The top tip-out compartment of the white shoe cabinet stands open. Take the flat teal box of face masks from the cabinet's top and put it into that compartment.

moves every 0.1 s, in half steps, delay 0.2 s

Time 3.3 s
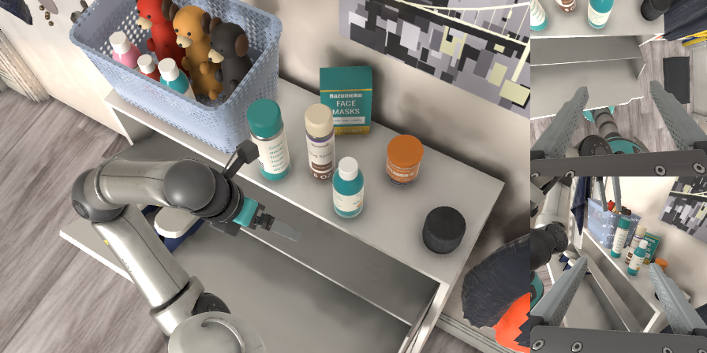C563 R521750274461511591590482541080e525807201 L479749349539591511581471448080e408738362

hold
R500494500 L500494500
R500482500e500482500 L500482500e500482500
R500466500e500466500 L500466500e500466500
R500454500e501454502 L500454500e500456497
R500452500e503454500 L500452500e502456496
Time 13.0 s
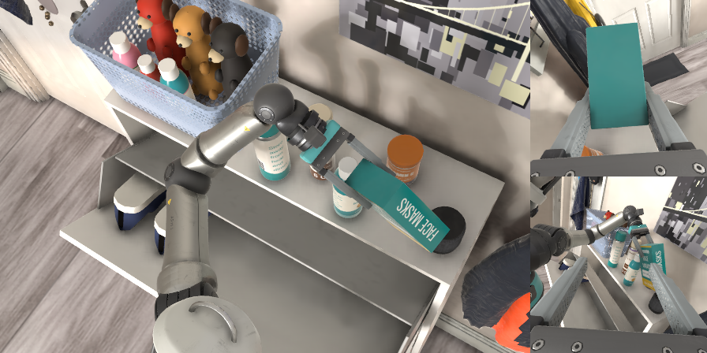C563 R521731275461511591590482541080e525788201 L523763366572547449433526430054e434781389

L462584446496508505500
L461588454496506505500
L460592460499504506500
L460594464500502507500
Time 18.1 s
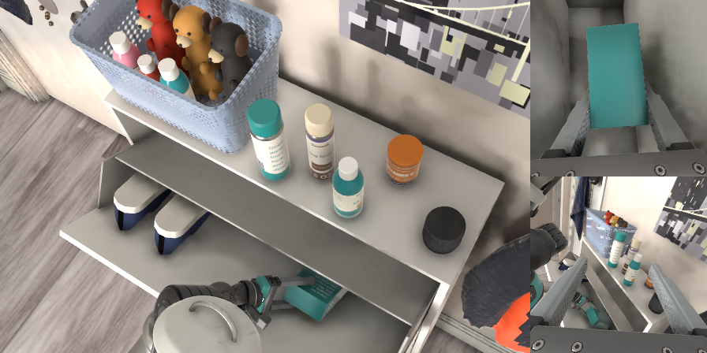C563 R521731275461511591590482541080e525788201 L486887363580557520463573442054e400824302

L500500500500500500516
hold
hold
hold
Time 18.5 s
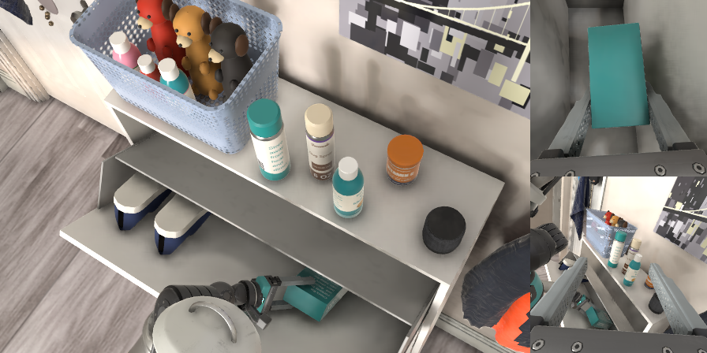C563 R521731275461511591590482541080e525788201 L486887363580557520463573442061e401824302

hold
L493488493
L487472482496502501500
L485448469490506502500
L488426459482512503500
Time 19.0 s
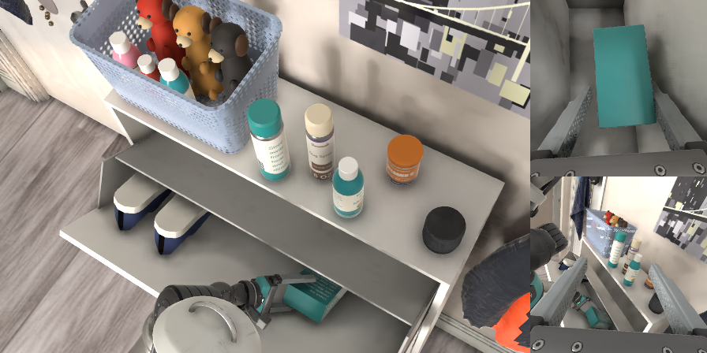C563 R521731275461511591590482541080e525788201 L485886362580557520463573442070e400824301

L498412460475516503500
L510408461472518505510
L517412466469518505500e482496554
L523416470467518506500e491504570
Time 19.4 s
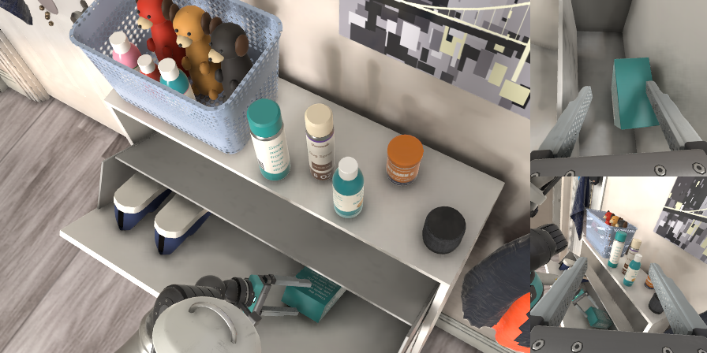C563 R521731274461511591590482541080e525788201 L484871354580560506457564437070e392817301

L527418472469518505500e499508586
L527420476469520505500e508508595
L529422479469518505500e518510599
L531426481469518505500
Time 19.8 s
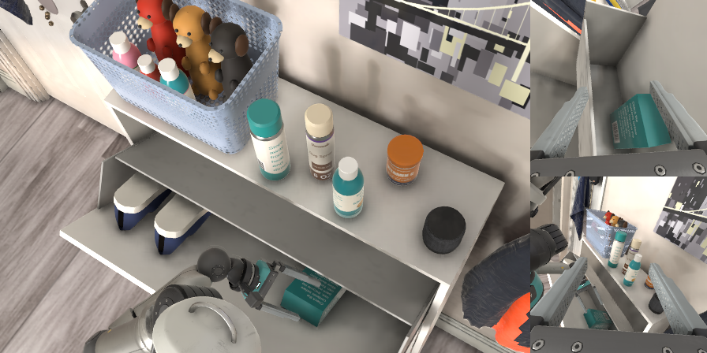C563 R521731274461511591590482541080e525788201 L488852347576562481445546431080e390817316

L526440484473516504500
L519456489481510501500
L513474494488506501500
hold
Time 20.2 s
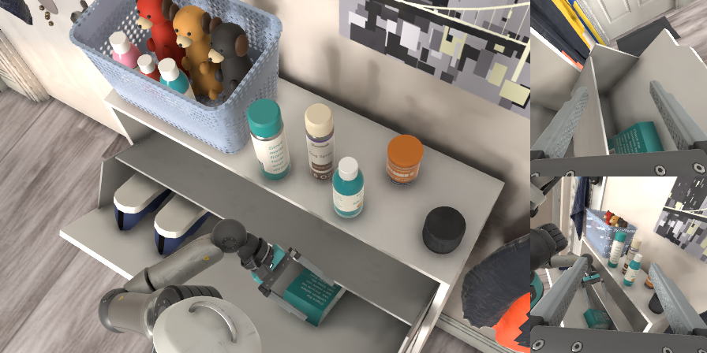C563 R521731275461511591590482541080e525788201 L494836343569559458433529431080e395819337

hold
hold
hold
hold
